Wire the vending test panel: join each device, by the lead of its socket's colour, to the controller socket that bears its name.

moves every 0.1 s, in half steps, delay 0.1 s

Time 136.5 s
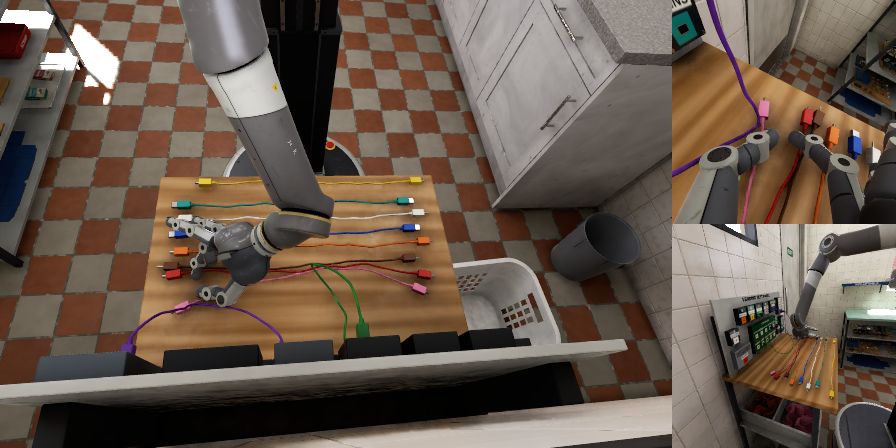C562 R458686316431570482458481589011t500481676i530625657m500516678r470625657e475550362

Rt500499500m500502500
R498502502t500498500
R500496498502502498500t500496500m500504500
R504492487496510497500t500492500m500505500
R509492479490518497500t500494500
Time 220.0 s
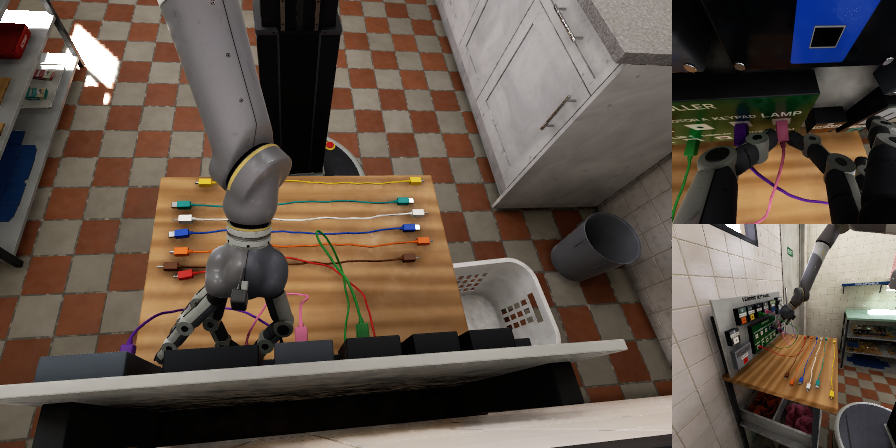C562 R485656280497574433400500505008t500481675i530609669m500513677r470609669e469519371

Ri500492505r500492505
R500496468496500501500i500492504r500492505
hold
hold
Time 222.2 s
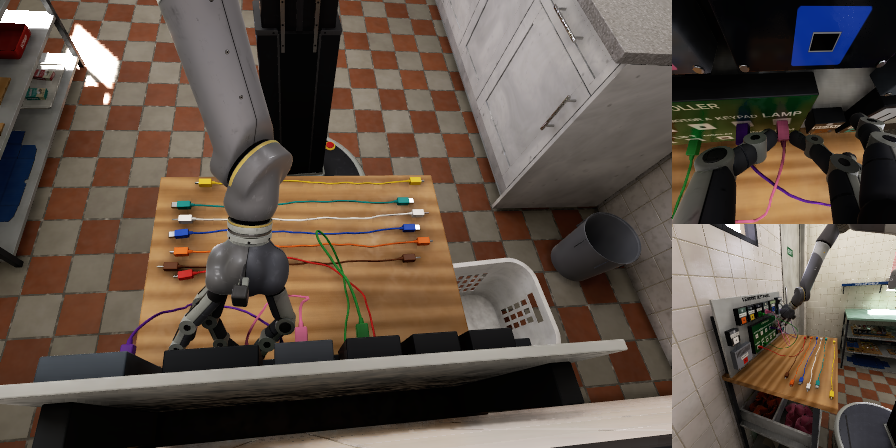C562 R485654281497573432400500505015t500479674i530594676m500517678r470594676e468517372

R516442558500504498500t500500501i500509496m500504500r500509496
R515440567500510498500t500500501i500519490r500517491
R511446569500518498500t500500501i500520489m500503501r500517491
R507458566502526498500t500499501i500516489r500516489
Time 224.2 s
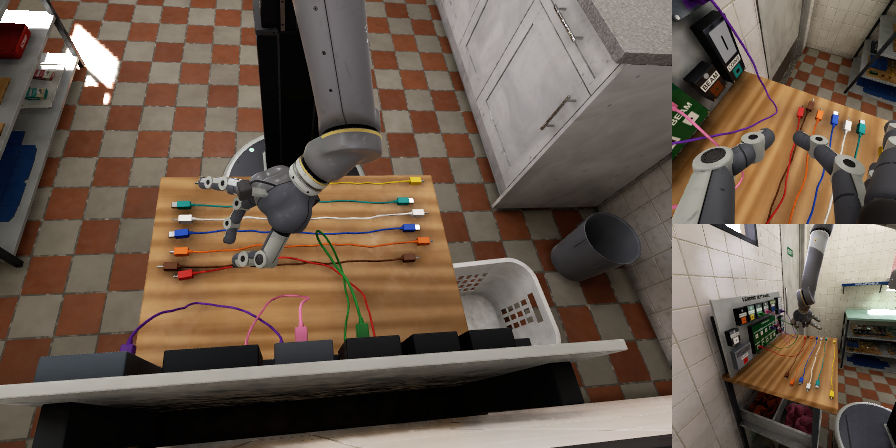C562 R476657322438573472461502592024t500475676i530625657m500522678r470625657e495514367

R464552503500536500500e487560479
R462552501500536500500e486560482
R464548499500532500500e486560484
R469540498500526500500e487548490
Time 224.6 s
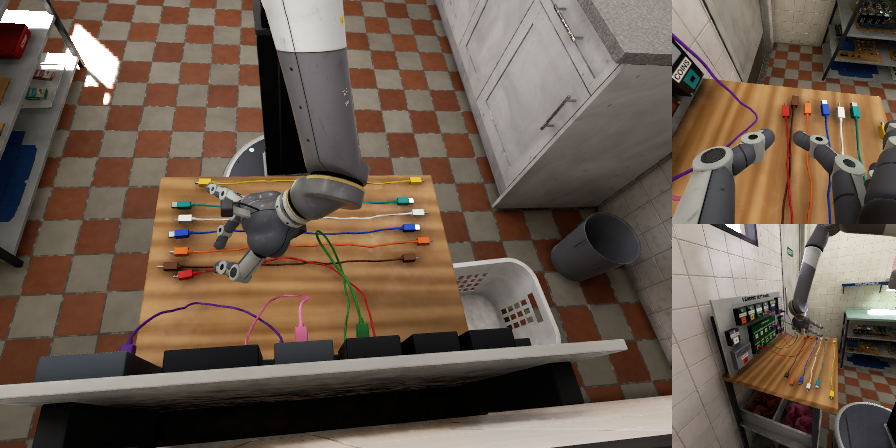C562 R468669323432573491489502599024t500475676i530625657m500522678r470625657e493528362

R480528499500518500500e489536493
R488516500500512500500
R494506501
R498502500
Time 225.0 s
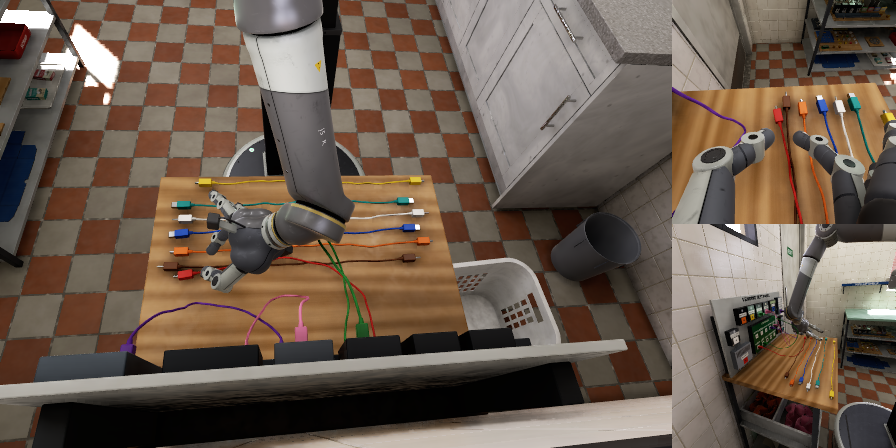C562 R463676323432573501504501600024t500475676i530625657m500522678r470625657e491536360

hold
hold
R492504499
R479510497
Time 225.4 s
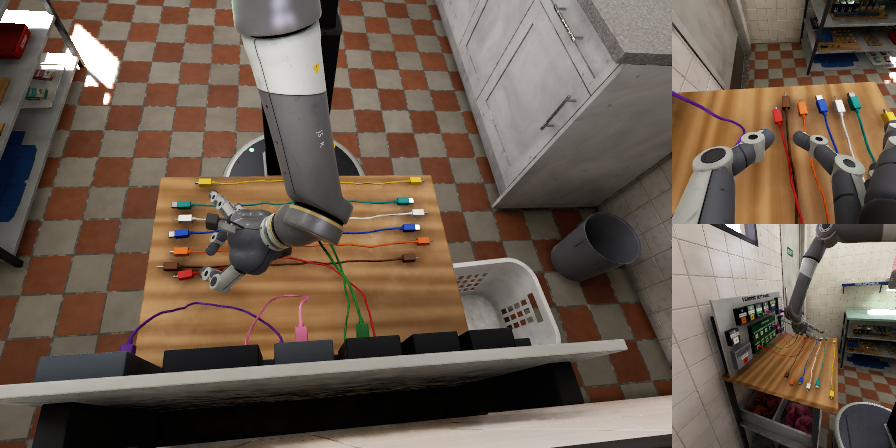C562 R463676323432573502505502600024t500475676i530625657m500522678r470625657e490536360

R465518492500498500500
R455524492
R457528496498498500500
R467528494
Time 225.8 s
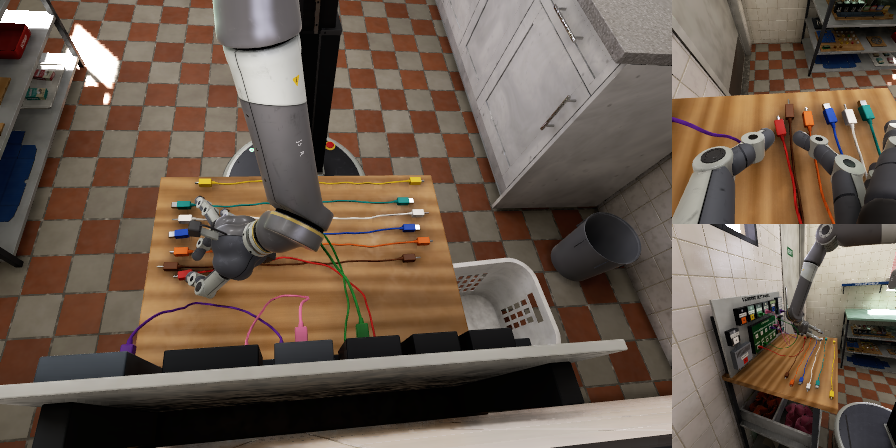C562 R455681322432573502504502600024t500475676i530625657m500522678r470625657e487540360

R484530498500498498500
R496528499
R500520500
R502514502t500504500m500496500
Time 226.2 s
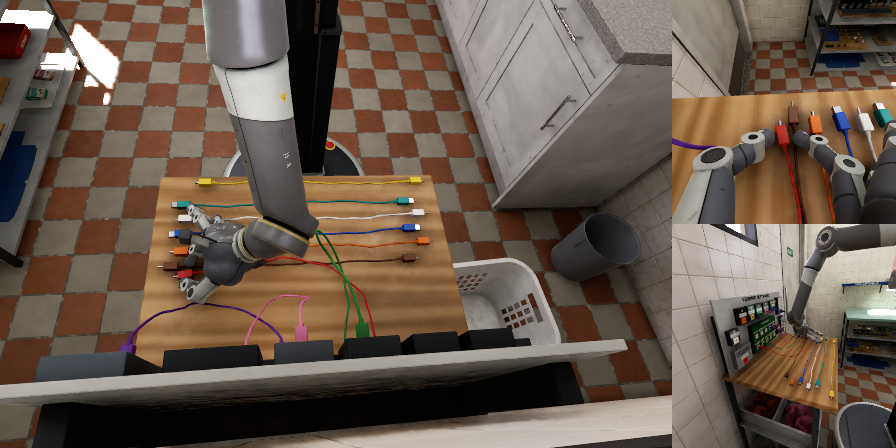C562 R451687321432573501503501600024t500475676i530625657m500522678r470626656e485546359

R501512506t500505500m500495500
R501510510m500495500
Rt500505500m500495500e502502500
Rt500506500m500495500
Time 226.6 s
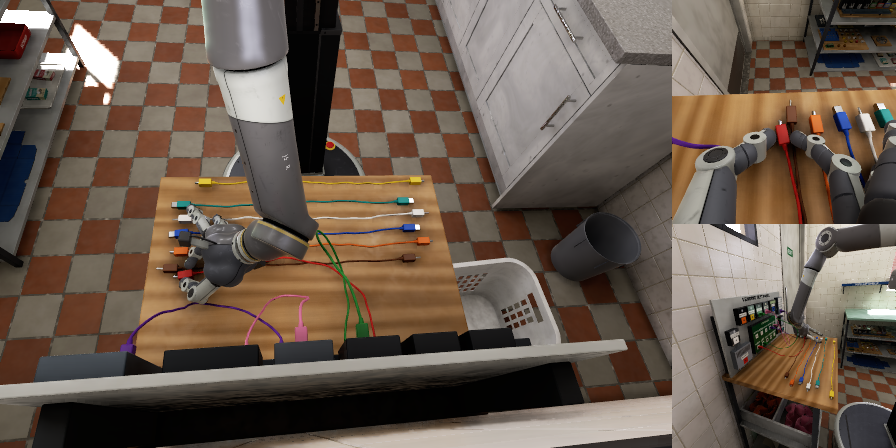C562 R451687321432574501502500600017t500478676i530625657m500518678r470626656e485546359

R501510508m500495500
Rt500505498m500494498
Rt500513495i500494505m500483493r500495504
Rt500520492i500493506m500473487r500492507
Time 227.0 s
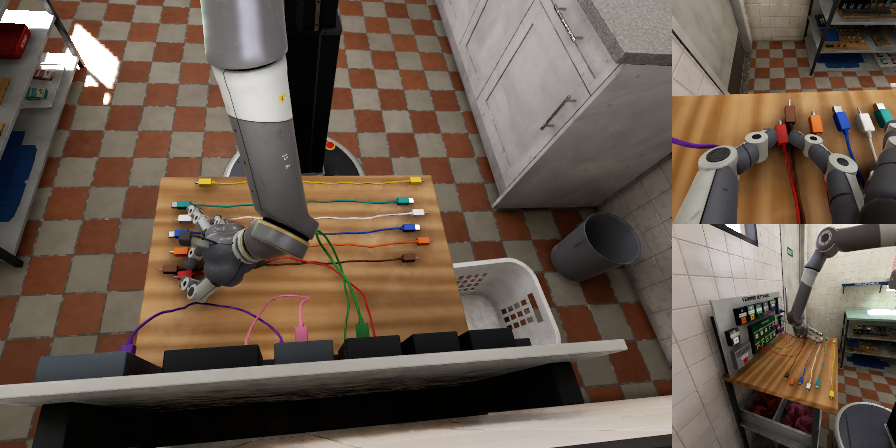C562 R451687321432574501502500600013t500479677i530625657m500515678r470626656e484546359

Rt500521491i500493506m500470485
Ri500492506
Ri500492506
R501506506i500492506m500472486r500493506
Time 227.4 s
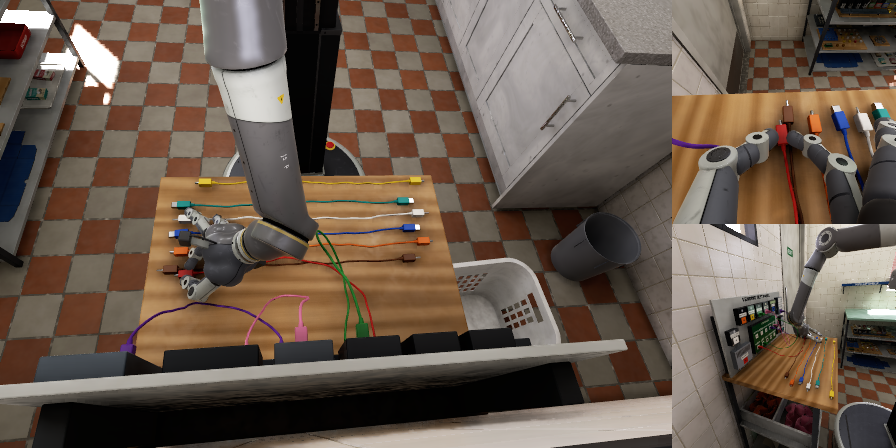C562 R451687322432574502503499600010t500480676i530616664m500514678r470625657e484546360

R501500506i500492505
R504486503i500492505r500493506
R510466503492496503500i500492505r500492506
R525446503494490503500i500492505r500492506e513442506
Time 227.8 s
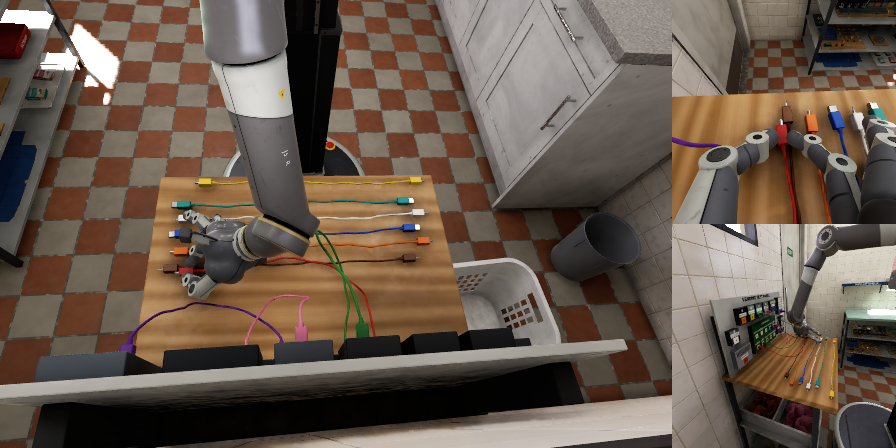C562 R452685322433574502503500600010t500481676i530606671m500514678r470619662e484545360

R545434506498486500500t500516494i500493504m500478490r500492506e517430510
R560430510498482500500t500513495m500483492r500492505e530428510
R571432515498480502500t500515494m500480491r500492505e538428513
R576438522500478502500t500517493m500477489r500492505
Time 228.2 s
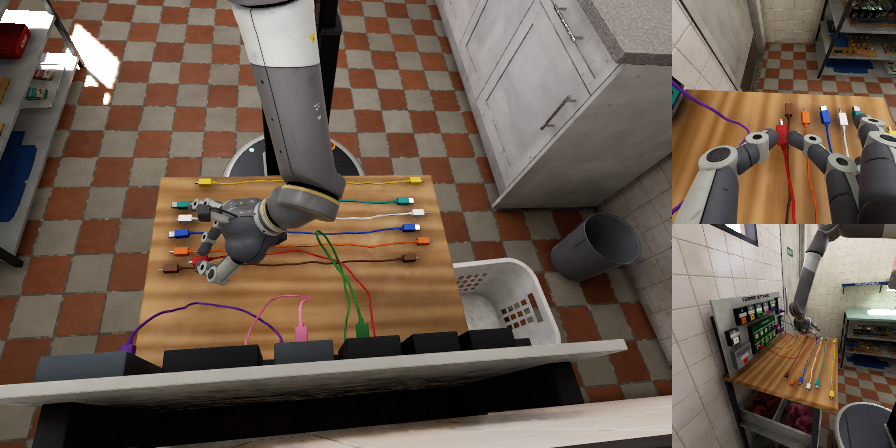C562 R463670324433573491490503599010t500480676i530599675m500514678r470609669e489530362

R578442528500478502500t500519492i500499500m500474487r500492505
R581446530500476500500t500520491m500471485r500493504
R583452534502476500500i500499500r500496502e539450521
R584456538500476500500i500497501m500472486e539458521
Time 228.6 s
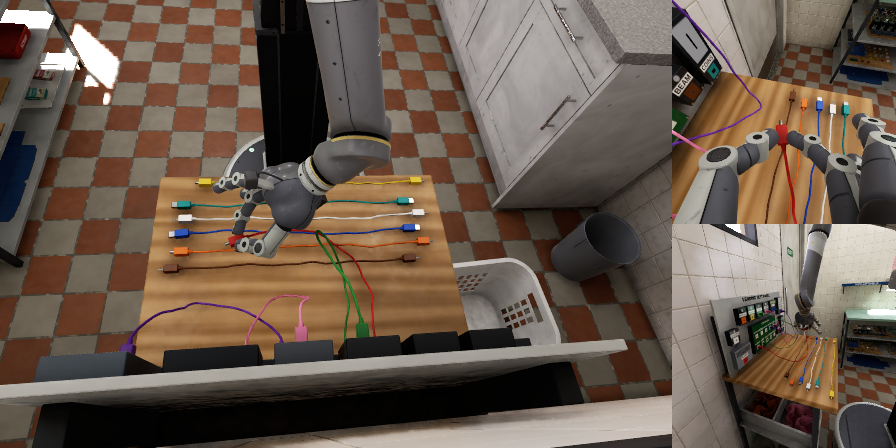C562 R481657330435573479472503596009t500481676i530597675m500514678r470600674e499515366

R584462538500476500500r500498501e545462520
R588466539500474502500e549466520
R590472539500474502500t500518492m500474487r500498501e553472519
R591478536500472500500t500519492m500473487e551480518
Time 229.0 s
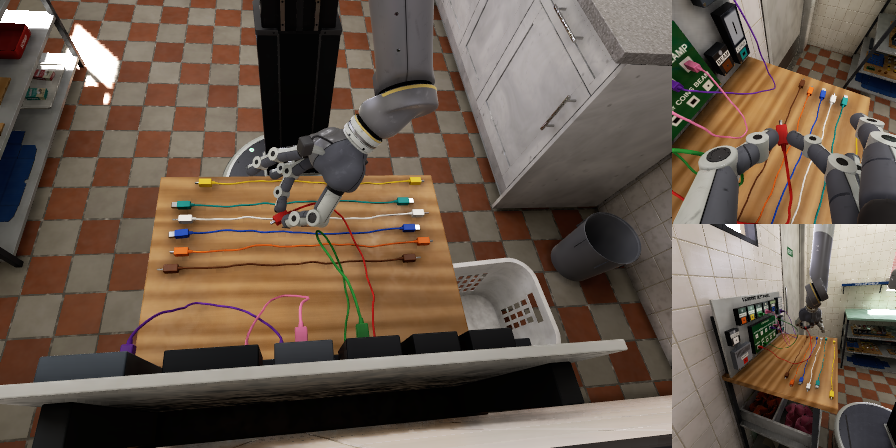C562 R501649339441573466453503588009t500481676i530595676m500514678r470598675e509506371

R591482531500472500500t500518492m500474487r500499500e548486516
R594488526500470500500t500513495i500498501m500482492r500498501e550492514
R597494518500468500500t500510497m500487495e550500510
R598502507500468500500i500499500r500498501e545508506
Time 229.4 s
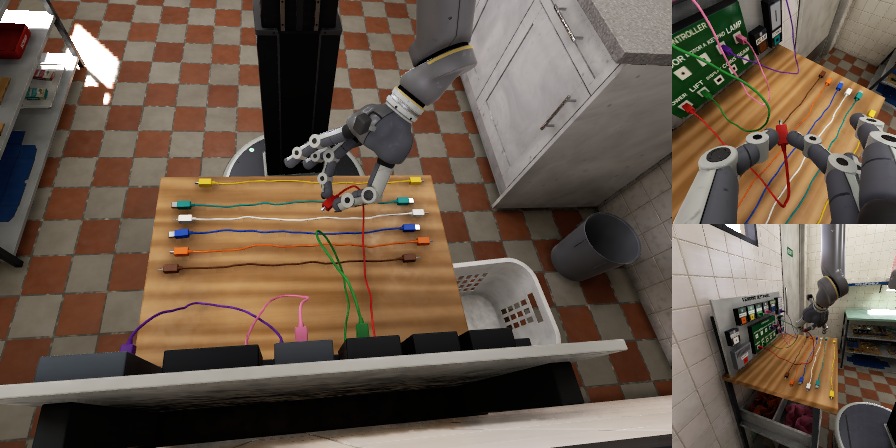C562 R522645345450573453434503575010t500481676i530594677m500514678r470597676e520502374

R594510494500468500500r500499500e538516501
R590516482500466500500i500501499e529522494
R585522469500466500500t500512495m500483493
R579528455500466498500t500514494m500480491
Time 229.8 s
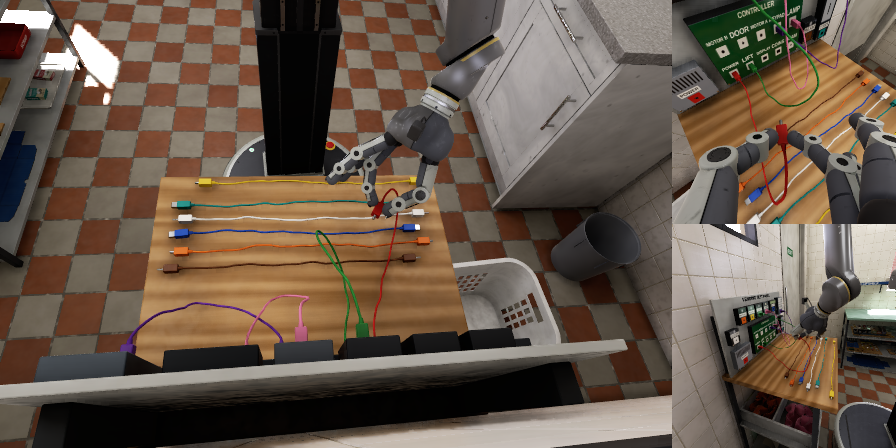C562 R543648342463573442417503556010t500480676i530594676m500514678r470595676e529506375

R571532444500466498500t500516493i500501500m500478490r500499500
R562536435500468498500t500518492m500475488e491544475
R553540427500470498500t500519492m500472487
R544542420500470498500t500520491m500471485
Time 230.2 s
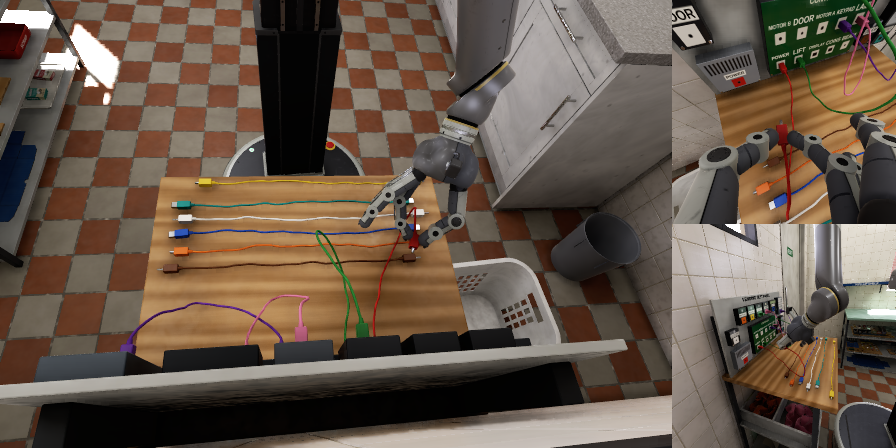C562 R558654331476573435407503537010t500481676i530595676m500514678r470594676e532515371

R536542417500472498500m500471486
R527544416500474498500
R519542415500474498500e466550474
R514540420502476498500
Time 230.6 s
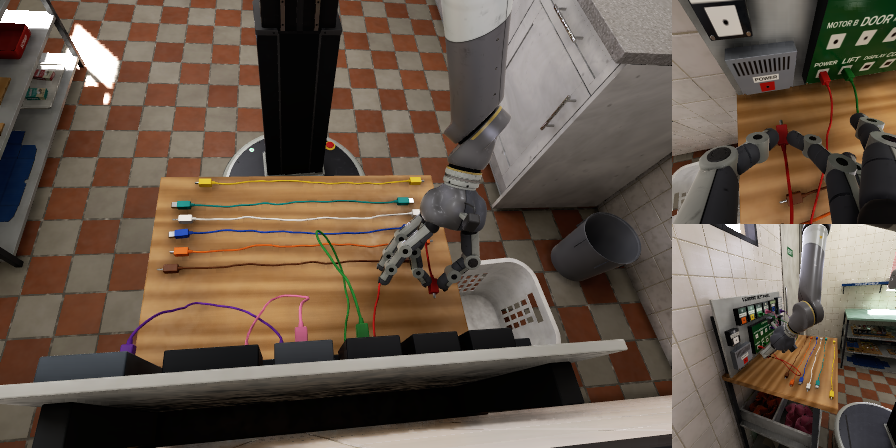C562 R568665311492573432401502514009t500481676i530595676m500514678r470594676e529526366

R507536427500482498500
R504530437500486498500
R501524449500490498500
R499518462
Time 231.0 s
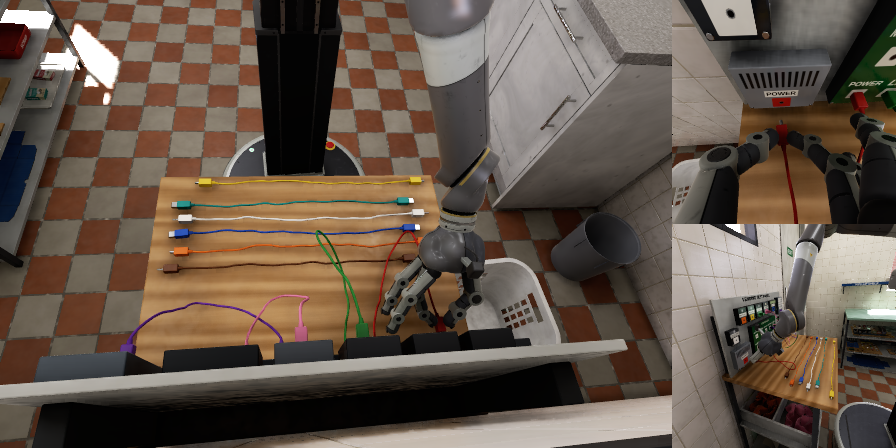C562 R570672296501573432400503501009t500481676i530595676m500514678r470594676e525535362

R497510476500498498500
R498504488t500518492i500499500m500474487
Rt500513495i500498501m500482492r500499501
Rt500509497m500487495
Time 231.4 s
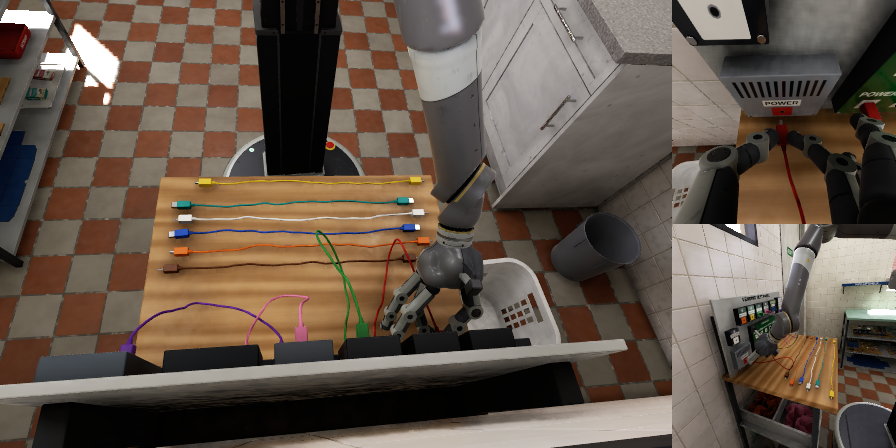C562 R570675291503573432400504500009t500481676i530594676m500514678r470594676e524539361

R500500500i500500501
Ri500501500r500500499
Rt500510496r500501499
hold
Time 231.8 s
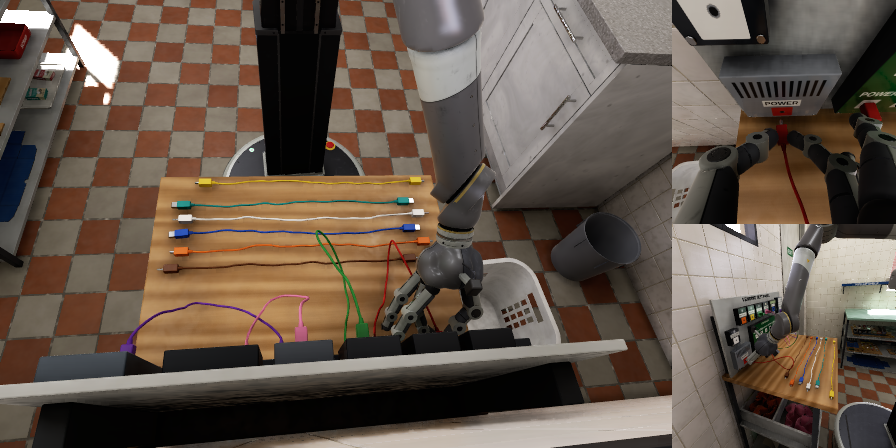C562 R570675291503573431400504500010t500480676i530594677m500514678r470593677e524539361

hold
hold
R499502492500506500500
R500502486502510500500
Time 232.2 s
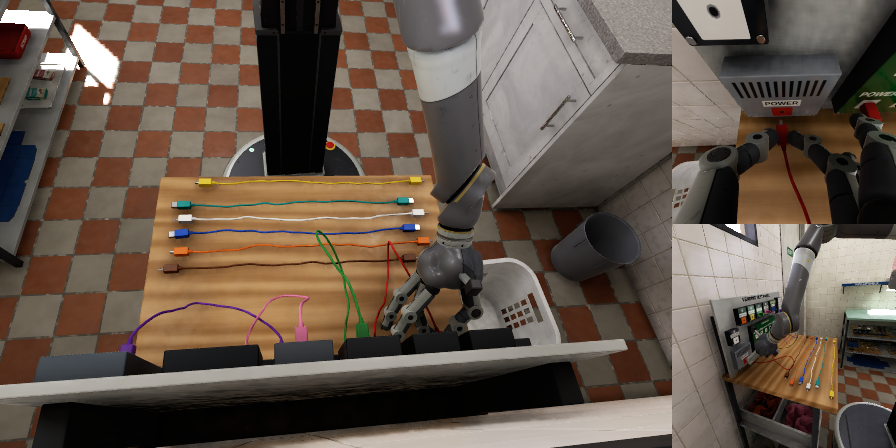C562 R570675291503573431400504500010t500480676i530594677m500514678r470594676e524539361

R502502486502508500500
R500500488
R500500488
R500500488
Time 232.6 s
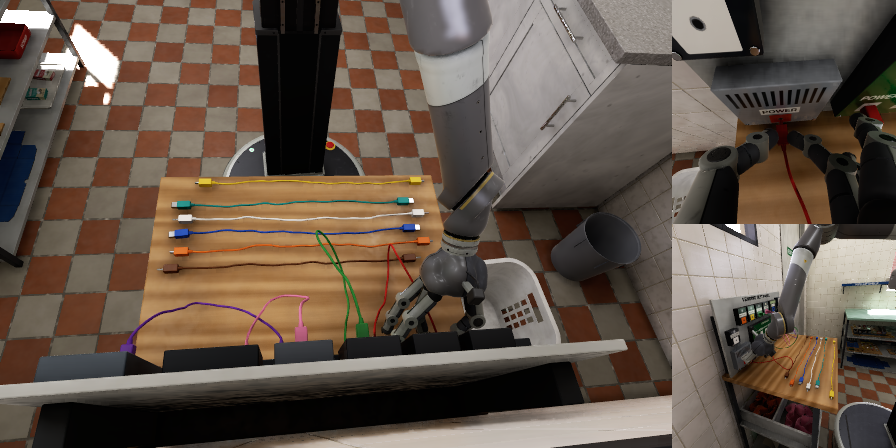C562 R570675288499573432400504505010t500480676i530594677m500514678r470594676e526540361

R501500490
R499500490t500512496m500483493
R499502490t500513495m500480492
Rt500515494m500477490
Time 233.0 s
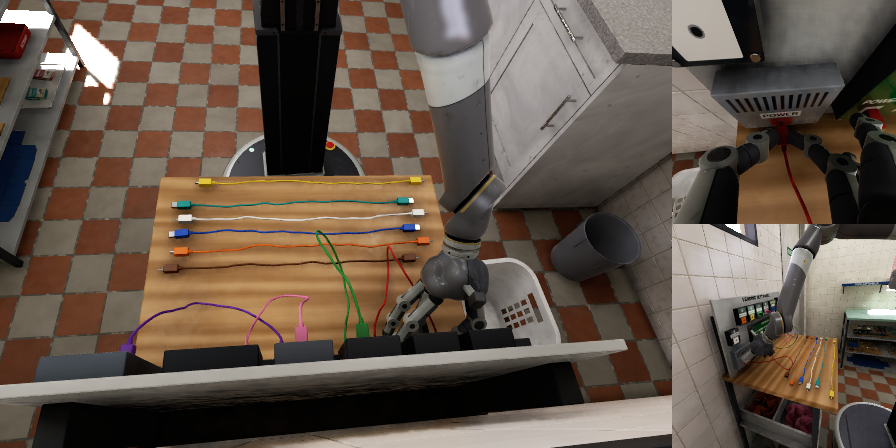C562 R571675287499574432400504505010t500481676i530594677m500515678r470594676e526541361

Rt500517493m500474488
Rt500519492m500472486
Rm500471485
hold
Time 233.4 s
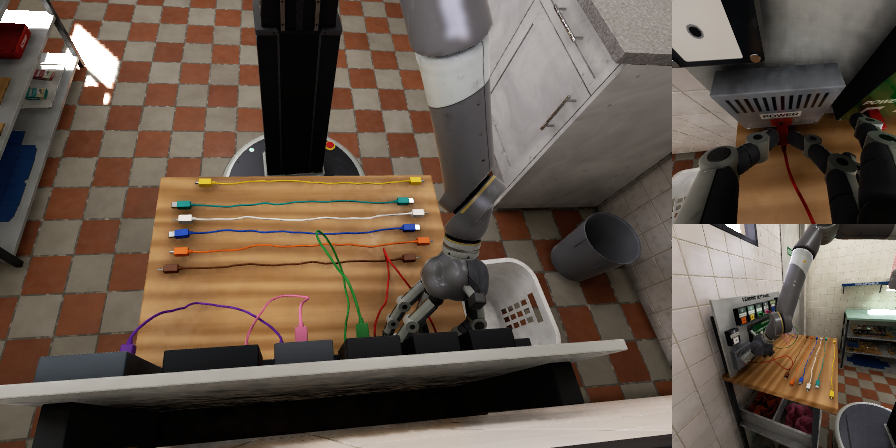C562 R571675286500574432400504505009t500481676i530594677m500514678r470594676e526541361

Rm500471486
hold
R497500492
R497500490
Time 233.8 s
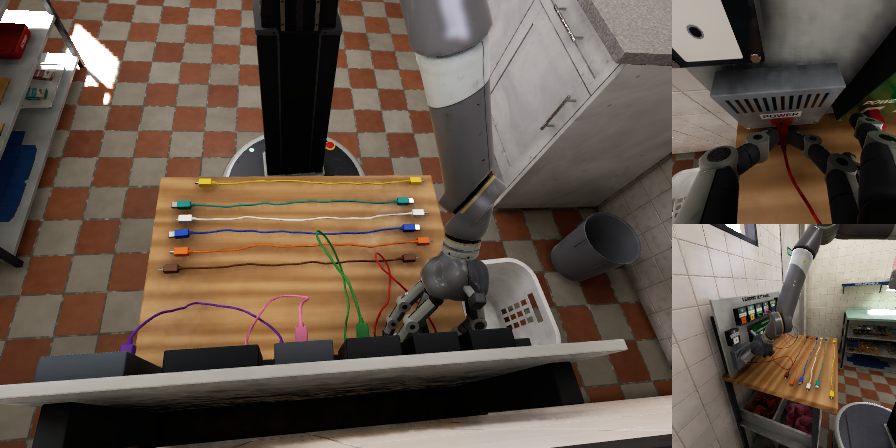C562 R571675286500574432400504505009t500481676i530594677m500514677r470594676e526541361

R498502486
R498502482
R497502480
R497502478
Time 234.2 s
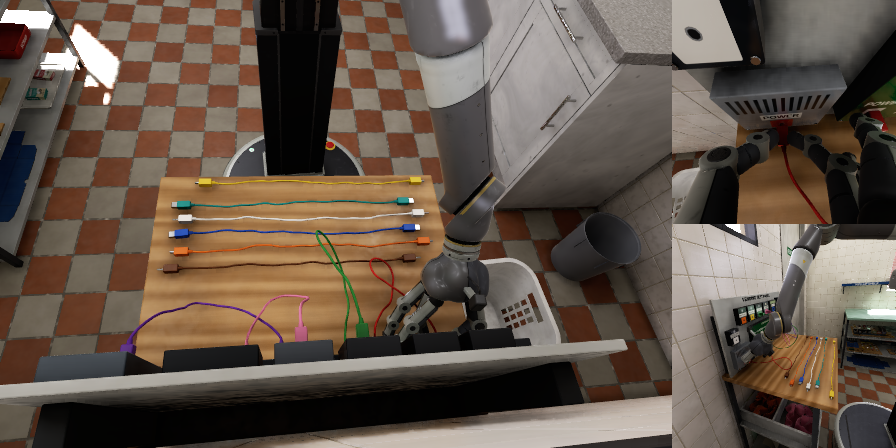C562 R571675286500574432400504505009t500481676i530594677m500514677r470594676e526541361

R497504480
hold
hold
R498502488t500513495m500481492
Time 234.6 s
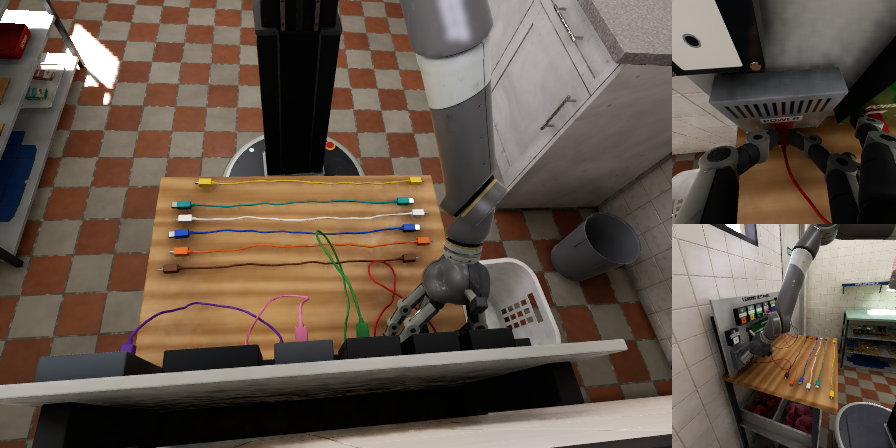C562 R571675285499574432400504505009t500481676i530595676m500514677r470594676e527542361

R499500492t500503499m500495499
R499500494t500499500m500501500
R500500498
R499494506t500498500m500501500
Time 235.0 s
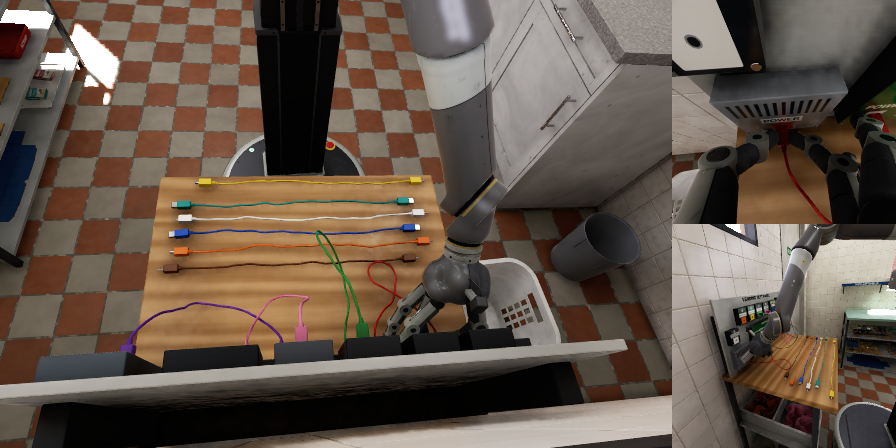C562 R571675285499574432400504505012t500480676i530595676m500516678r470594676e527541361

R498486516t500497500m500502500
R500468534500500502500t500494500i500510495m500506500r500510495
R500452546t500496500i500517491r500517491e493448509
R496440559500502502500t500498500i500522486r500517491
